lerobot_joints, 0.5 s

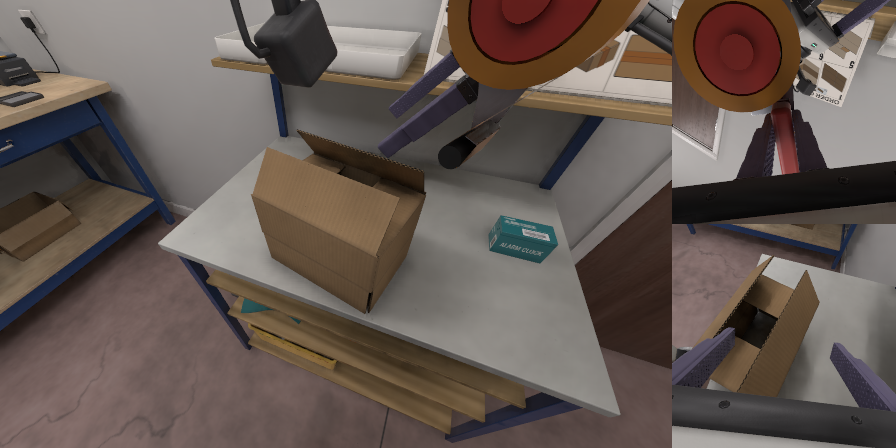R joints 98 37 -73 79 -64 76 -33, 557 -69 1110, 14 66 -74, 98 -21 0, 128. L joints 147 31 -103 124 40 -40 -53, 442 -90 1347, 72 -69 0, 63 66 -41, 22. Torso joints 325. Base. Head 3 46. Camera 151 4 1295, 70 4 -72, 5 -100 0
{"right_j1.pos": 97.6, "right_j2.pos": 37.5, "right_j3.pos": -73.5, "right_j4.pos": 79.4, "right_j5.pos": -64.4, "right_j6.pos": 76.4, "right_j7.pos": -33.1, "right_grip.pos": 100, "left_j1.pos": 146.7, "left_j2.pos": 31.1, "left_j3.pos": -102.8, "left_j4.pos": 123.5, "left_j5.pos": 40.1, "left_j6.pos": -39.6, "left_j7.pos": -52.7, "left_grip.pos": 17, "t1.pos": 324.8, "forward.pos": 0.0, "left.pos": 0.0, "turn_left.pos": 0.0, "pan.pos": 2.9, "tilt.pos": 45.7}

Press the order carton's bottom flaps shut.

{"right_j1.pos": 97.6, "right_j2.pos": 37.5, "right_j3.pos": -73.5, "right_j4.pos": 79.6, "right_j5.pos": -64.4, "right_j6.pos": 76.3, "right_j7.pos": -32.9, "right_grip.pos": 100, "left_j1.pos": 147.4, "left_j2.pos": 30.8, "left_j3.pos": -102.9, "left_j4.pos": 123.3, "left_j5.pos": 41.4, "left_j6.pos": -39.7, "left_j7.pos": -53.0, "left_grip.pos": 0, "t1.pos": 324.9, "forward.pos": 0.0, "left.pos": 0.0, "turn_left.pos": 12.6, "pan.pos": 2.9, "tilt.pos": 45.7}
